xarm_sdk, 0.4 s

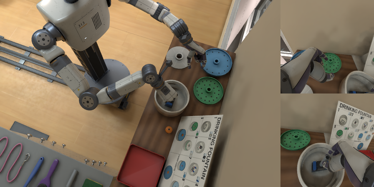R 642 58 123, 5 28 -96, 99 -13 1, 5, tips 16 32 124, 16 60 125, 7 45 63, -10 43 56, -22 42 51. L 640 245 172, 44 -50 -74, -75 -66 0, 32, tips 14 -14 124, 15 -79 125, 6 -43 74, -10 -40 66, -21 -39 59. Base. Camera 800 -304 1177, -26 22 -94, 73 69 -4
right.set_servo_cartesian([641.9, 57.9, 122.6, 179.3, -16.6, 82.8])
right.set_gripper_position(46)
right.move_thumb(15.9, 32.2, 124.0)
right.move_index(15.6, 59.8, 125.1)
right.move_middle(6.9, 45.1, 62.9)
right.move_ring(-10.1, 43.0, 55.9)
right.move_little(-21.8, 41.5, 51.2)
left.set_servo_cartesian([640.4, 245.3, 172.0, 180.0, -41.9, -48.3])
left.set_gripper_position(280)
left.move_thumb(14.4, -14.3, 124.2)
left.move_index(14.7, -78.7, 125.4)
left.move_middle(6.4, -43.3, 74.0)
left.move_ring(-10.2, -40.1, 65.9)
left.move_little(-21.1, -39.5, 59.3)
base.move(0.0, 0.0, 0.0)

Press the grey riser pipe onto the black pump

right.set_servo_cartesian([642.0, 58.1, 124.2, 179.4, -16.6, 82.8])
right.set_gripper_position(97)
right.move_thumb(15.6, 27.4, 124.2)
right.move_index(14.5, 64.5, 125.5)
right.move_middle(6.9, 44.6, 63.1)
right.move_ring(-10.4, 42.4, 56.1)
right.move_little(-21.4, 41.5, 51.3)
left.set_servo_cartesian([641.3, 245.0, 171.5, 180.0, -41.9, -48.4])
left.set_gripper_position(267)
left.move_thumb(14.4, -15.3, 124.2)
left.move_index(14.7, -77.7, 125.4)
left.move_middle(6.5, -43.7, 73.4)
left.move_ring(-10.3, -40.7, 65.0)
left.move_little(-21.4, -39.5, 58.7)
base.move(-0.1, -0.1, 0.0)
